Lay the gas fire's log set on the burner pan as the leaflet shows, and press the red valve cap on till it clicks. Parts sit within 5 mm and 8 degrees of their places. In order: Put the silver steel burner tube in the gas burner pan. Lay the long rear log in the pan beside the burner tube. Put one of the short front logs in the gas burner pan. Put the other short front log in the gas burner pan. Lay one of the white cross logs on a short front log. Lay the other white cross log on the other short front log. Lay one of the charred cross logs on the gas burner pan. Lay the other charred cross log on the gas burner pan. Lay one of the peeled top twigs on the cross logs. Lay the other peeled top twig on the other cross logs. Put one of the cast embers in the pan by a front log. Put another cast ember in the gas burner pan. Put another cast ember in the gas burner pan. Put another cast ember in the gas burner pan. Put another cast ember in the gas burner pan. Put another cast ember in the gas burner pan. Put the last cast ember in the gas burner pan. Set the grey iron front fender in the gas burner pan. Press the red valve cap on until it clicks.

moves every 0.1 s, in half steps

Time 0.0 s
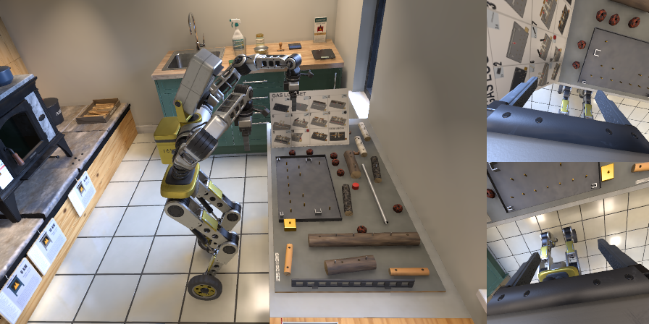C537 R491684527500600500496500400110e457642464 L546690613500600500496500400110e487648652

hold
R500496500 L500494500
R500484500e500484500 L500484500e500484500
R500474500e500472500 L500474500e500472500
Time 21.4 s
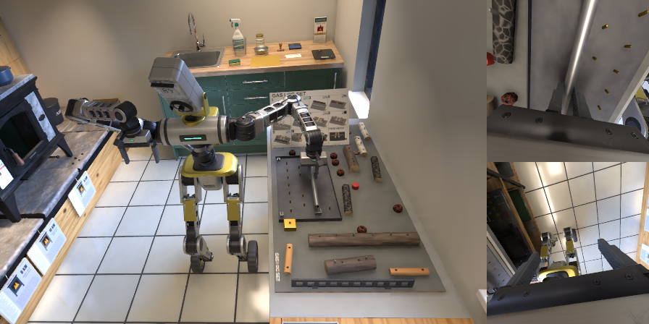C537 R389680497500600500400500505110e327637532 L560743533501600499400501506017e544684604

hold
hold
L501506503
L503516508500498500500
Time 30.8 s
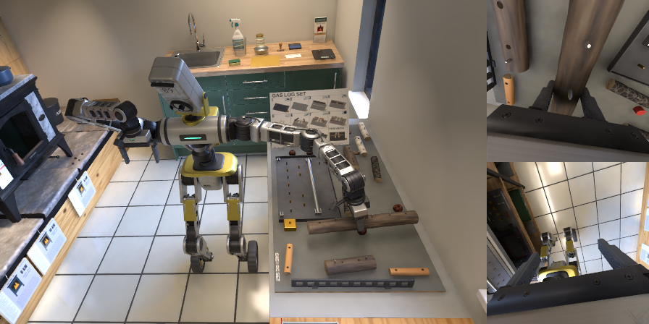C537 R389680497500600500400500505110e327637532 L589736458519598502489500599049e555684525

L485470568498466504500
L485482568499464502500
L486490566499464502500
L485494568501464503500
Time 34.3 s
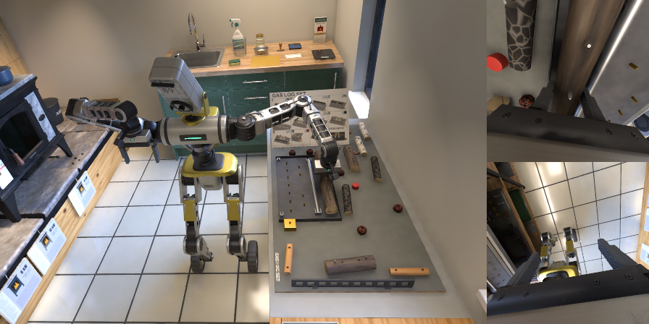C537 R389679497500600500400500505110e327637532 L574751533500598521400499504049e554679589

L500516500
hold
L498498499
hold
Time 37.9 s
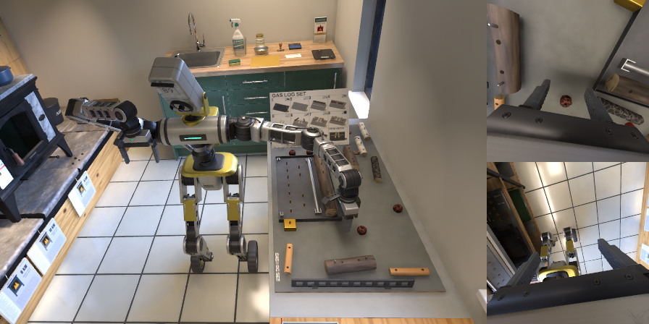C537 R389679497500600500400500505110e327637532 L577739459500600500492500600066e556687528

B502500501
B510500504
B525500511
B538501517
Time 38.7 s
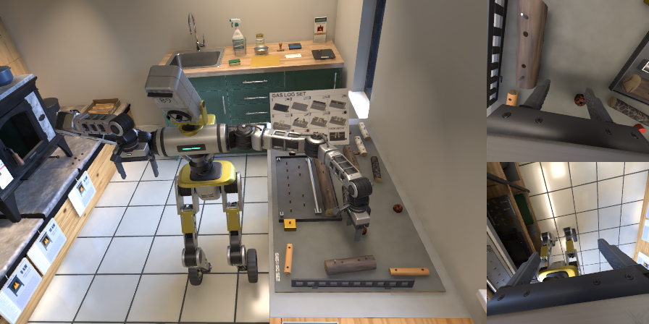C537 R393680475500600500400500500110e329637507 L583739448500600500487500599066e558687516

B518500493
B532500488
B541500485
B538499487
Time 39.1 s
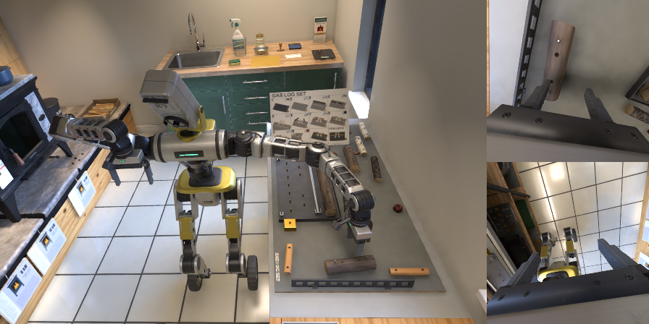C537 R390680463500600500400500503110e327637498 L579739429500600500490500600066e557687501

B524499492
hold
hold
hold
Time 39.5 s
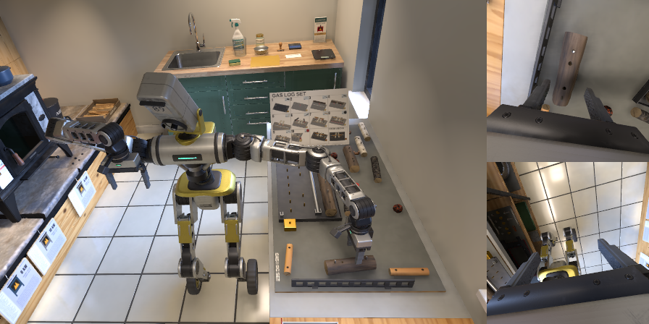C537 R389679460500600500400500504110e326637494 L578739424500600500491500600066e556687493

hold
hold
hold
hold
L492506494
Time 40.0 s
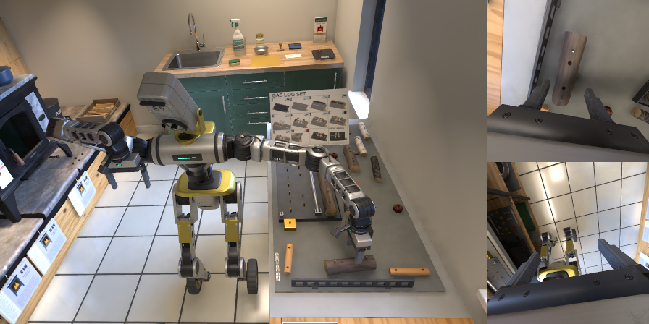C537 R389679460500600500400500504110e326637494 L578739425500600500491500600066e556687493

L485516490500502500500
L486538491
L495558496
L500564500
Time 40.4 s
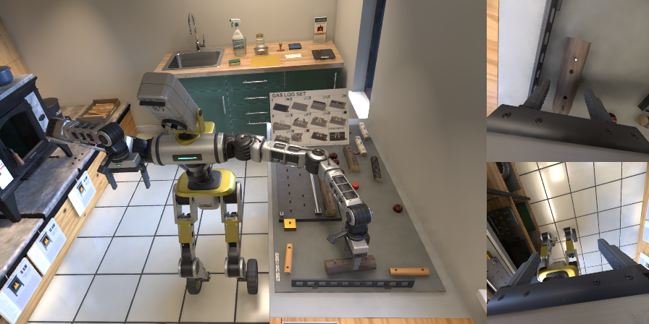C537 R389680460500600500400500504110e326637494 L575746423500600500492500600066e556689492

L500556500
L500540500
L500526500
hold
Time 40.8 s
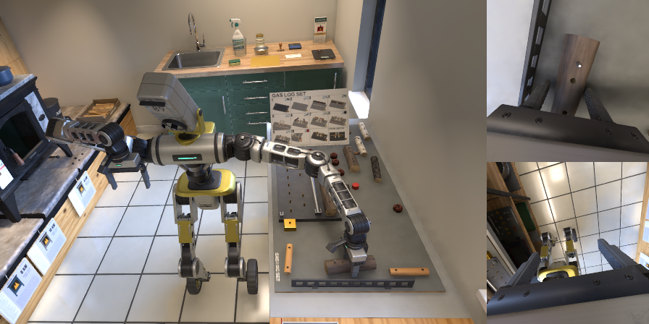C537 R389679460500600500400500504110e326637494 L575755423500600500492500600066e555691492

L500504500
L500500500
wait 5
L499500502
hold
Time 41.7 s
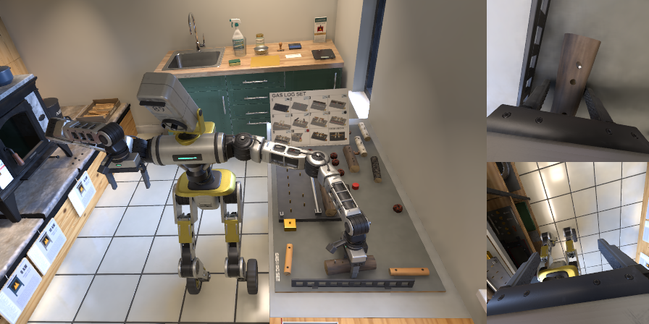C537 R389680460500600500400500504110e326637494 L575756423500600500492500600066e555691492

hold
L500500500
L500500500500500500460
L500500500500500500460
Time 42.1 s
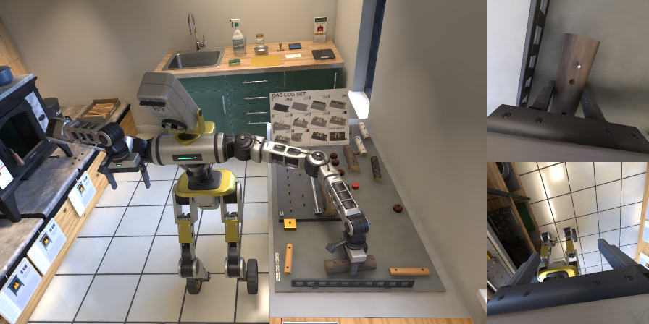C537 R389680460500600500400500504110e326637494 L575756423500600500492500600048e555691492

L500500500500500500460
L500500500500500500490
L500500500500500500490
L500500500500500500490
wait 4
L500484500
L498466499500498500500
L492442498500490500500
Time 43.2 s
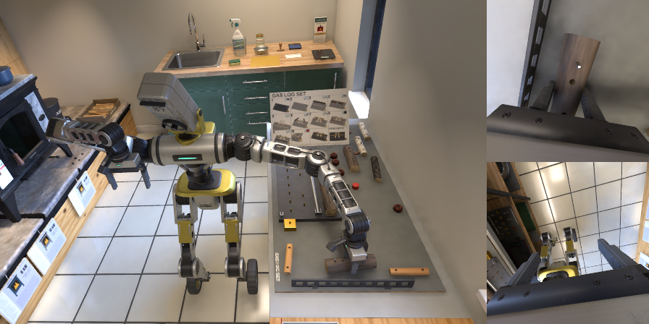C537 R389680460500600500400500504110e327637494 L575753423500600500491500600049e556690492

L480432500500478500500
L468444498500460500500
L458464496500446500500
L452482495500440500500
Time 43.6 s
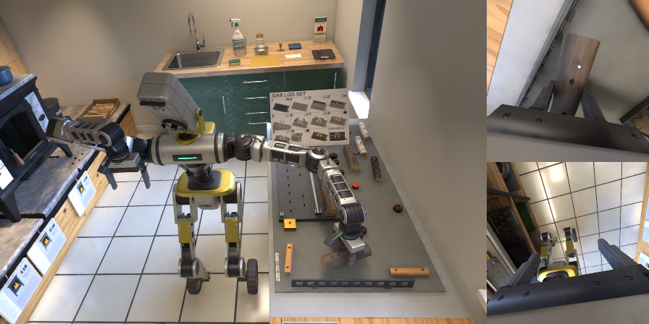C537 R389679460500600500400500504110e327637494 L570743423500600500470500595049e556688494

L450490494500436500500
L450496494500436500500
L450496494500436500500e500492496
L449494496499436502500e498496495
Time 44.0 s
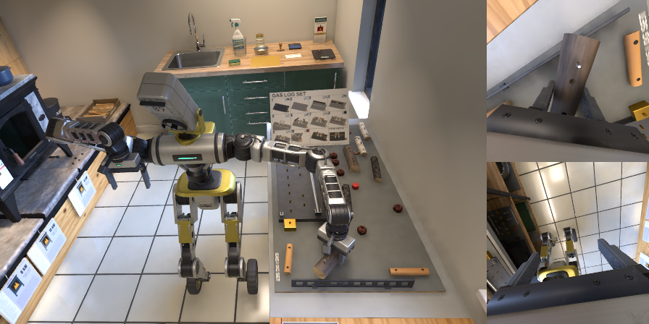C537 R389679460500600500400500504110e327637494 L558741421501600500426500568049e556688493

L449492496499434502500e499498497
L451496497500436500500
L454494494500440500500
L462494495500450500500
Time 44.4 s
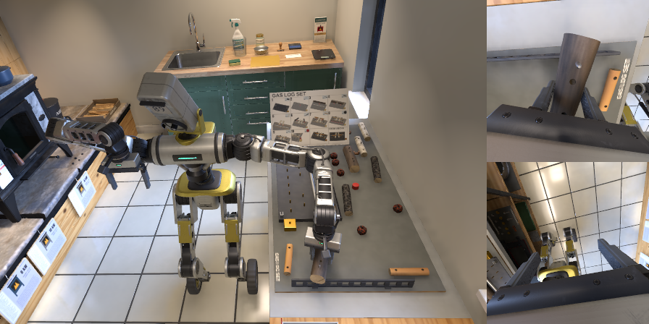C537 R389680460500600500400500504110e327637494 L548740420500600500404500527049e556688492

L469496496500460500500
L479498499500472500500
L487496500501482503500
hold
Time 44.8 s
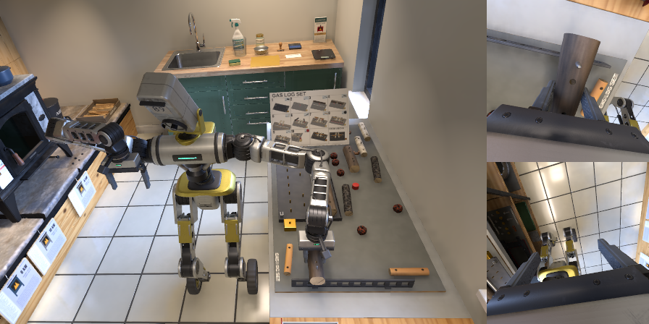C537 R389680460500600500400500504110e327637494 L543740420500600500400500505049e555688491

L498498499500498500500
hold
hold
B499500500
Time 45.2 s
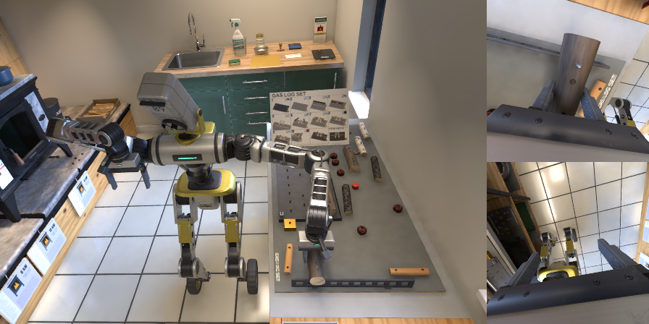C537 R389680460500600500400500504110e326637494 L543740420500600500400500504049e555688491

B492500499
B479500498
B464500497
B451500495
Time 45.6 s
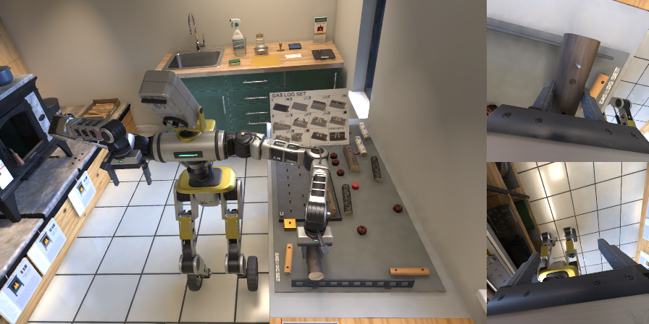C537 R389680468500600500400500505110e327637502 L543740427500600501400500505049e555688498

B443500494
B440500494
B442501495
B447501495
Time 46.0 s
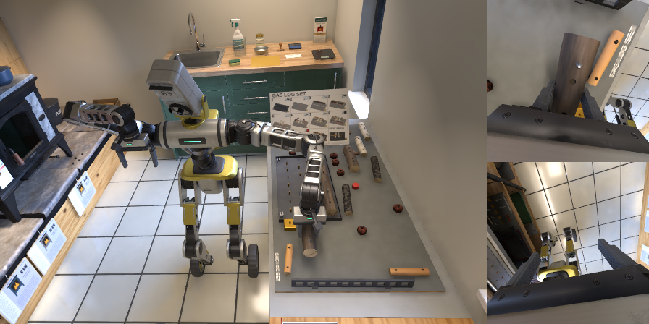C537 R389679494500600500400500506110e327637529 L542739450500600500400500506049e556688521

B457500496
B469500497
B484500498
B492500500
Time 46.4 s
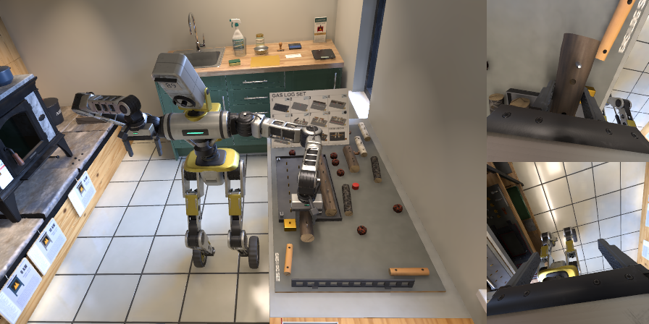C537 R389679509500600500400500507110e328637544 L542739464500600500400500507049e556688534

B486500502
B471500503
B456500504
B446500506
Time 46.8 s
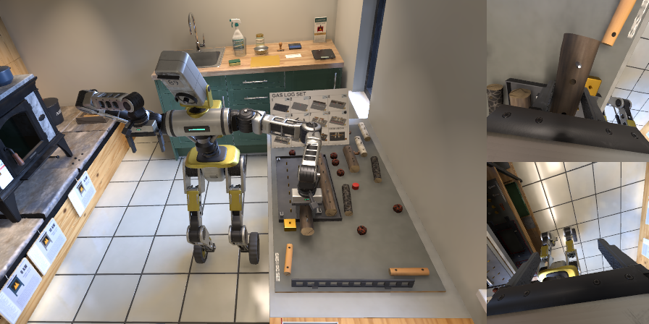C537 R391680518500600500400500506110e329637554 L544740474500600501400500507049e557688545

B440499507
B439499506
B443500506
B452500505
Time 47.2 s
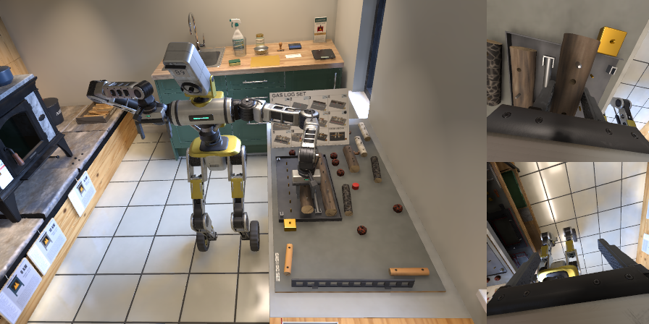C537 R393679543500600500400500504110e331637577 L547739502500600500400500505049e560688573

B464500504
B478500502
hold
hold
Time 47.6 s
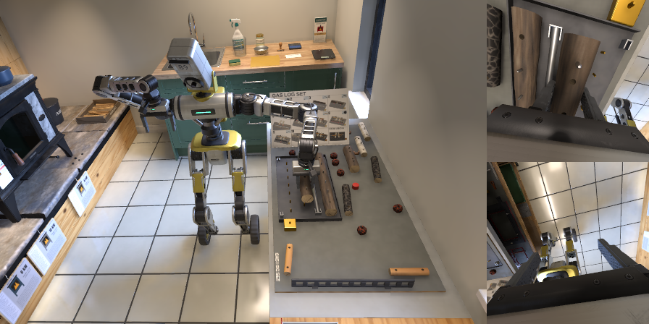C537 R395679554500600500400500504110e332637587 L549739514500600500400500504049e560688585

hold
hold
hold
hold
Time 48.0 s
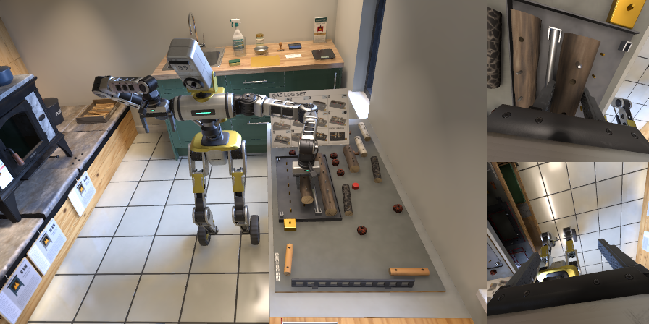C537 R394680553500600500400500504110e332637587 L548740513500600500400500504049e560688584

hold
L498506499
L495514496
L493526492
L491530491
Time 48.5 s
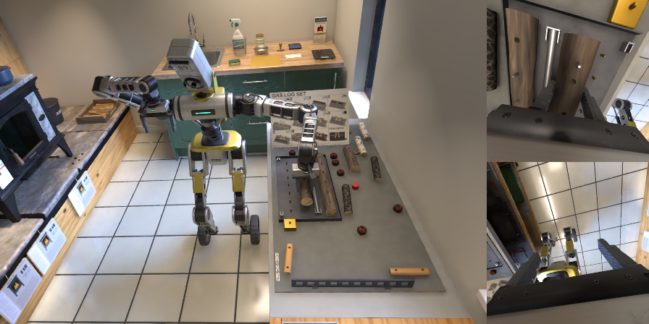C537 R394680553500600500400500504110e332637587 L548743512500600500400500504049e560689583

L494524493
L495514496
L498506499
hold
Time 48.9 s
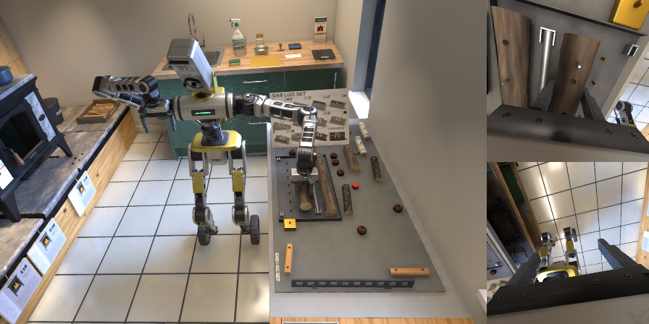C537 R394680553500600500400500504110e332637587 L547747511500600500400500504049e559690582

hold
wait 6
L499498497
hold
hold
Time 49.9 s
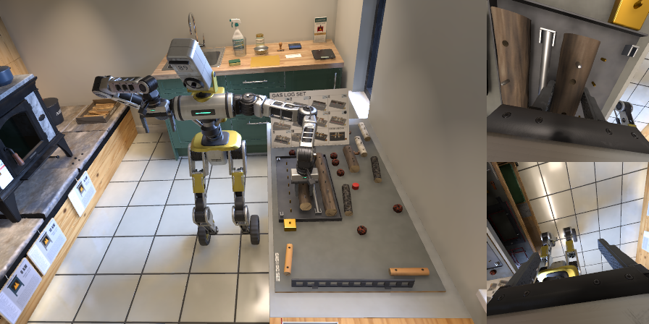C537 R394680553500600500400500504110e332637587 L547747511500600500400500504049e559690582

hold
L500506500500500504500
L498514499499500506500
L498522499500500504500
L499524502
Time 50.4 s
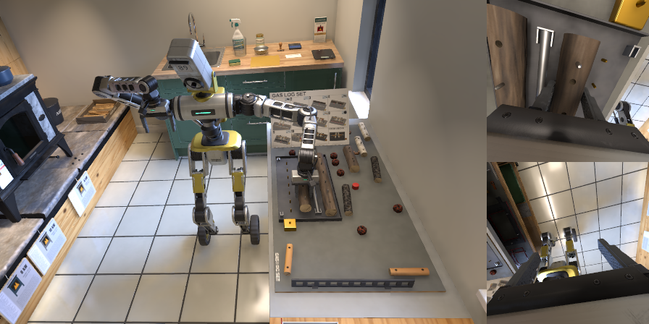C537 R394680553500600500400500504110e332637587 L547750511497600500400497504049e559691582

L499524502
L499520502
L498510499
L498502499
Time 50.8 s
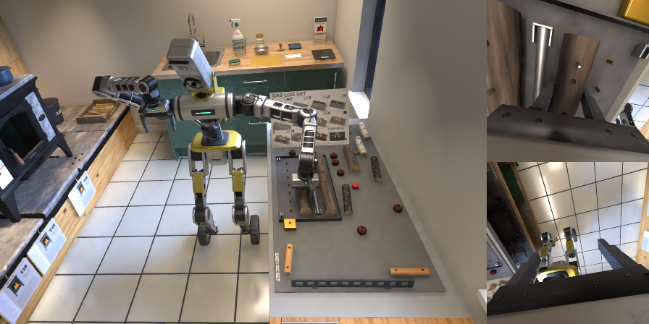C537 R395680553500600500400500504110e332637587 L547755511497600500400497504049e559692582

hold
hold
L500500500500500500511
hold
hold
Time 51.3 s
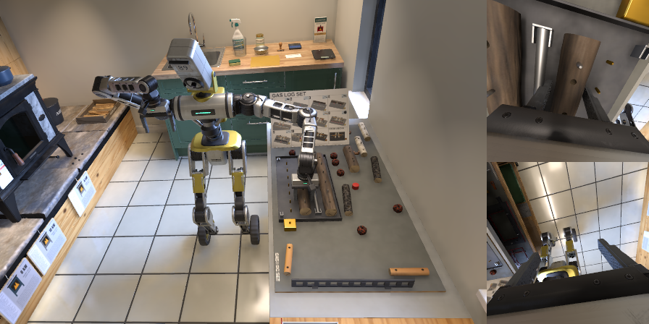C537 R394679553500600500400500504110e332637587 L547755511497600500400497504060e559692582

hold
hold
hold
L500486500
L502466501
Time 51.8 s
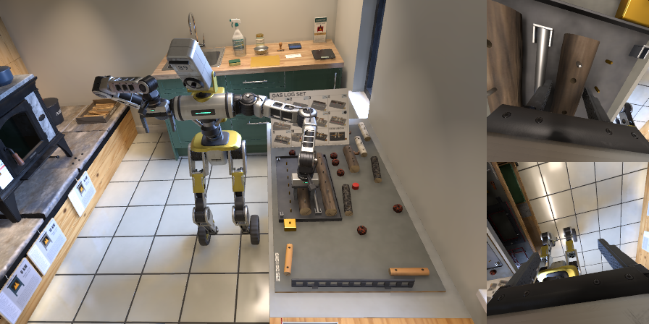C537 R394680553500600500400500504110e332637587 L547753511497600500400497504060e559692582

L508436506
L522418515
L547424536
L571444556500500500503
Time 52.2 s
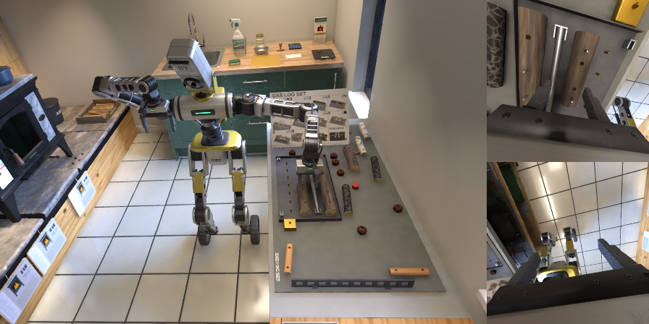C537 R394680553500600500400500504110e332637587 L554738516497600500400497504061e561688586

L586470572
L594490578501500498500
L597498581
L597500581
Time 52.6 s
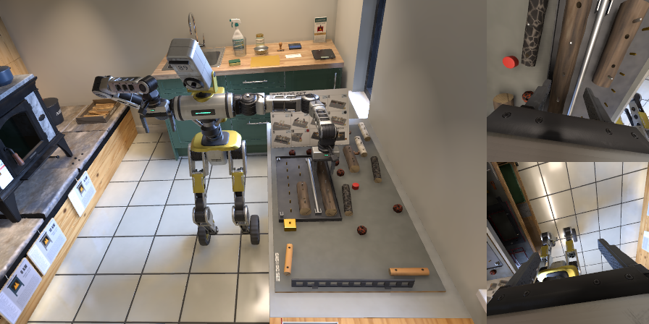C537 R394680553500600500400500504110e332637587 L571735531498600500400498504063e565685603

L597500579
L597500579501500498503
L597500581
L597500581501500498503e500494542
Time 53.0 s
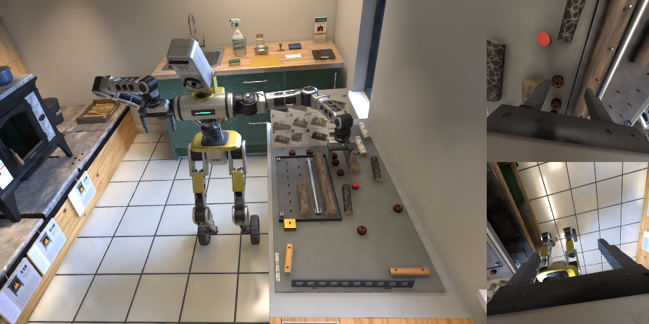C537 R394680553500600500400500504110e332637587 L594735550498600500400498504067e566681615

L594500578e498500532
L586500572499500497500e500502524
L571504560
L554508545
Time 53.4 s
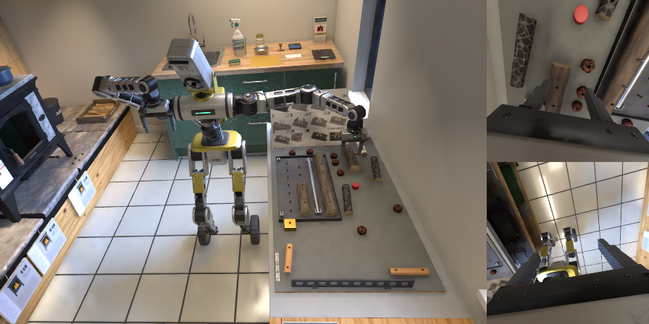C537 R394679553500600500400500504110e332637587 L611735565499600499400499504067e566681621

L532516526
L514518509
L504512502
hold
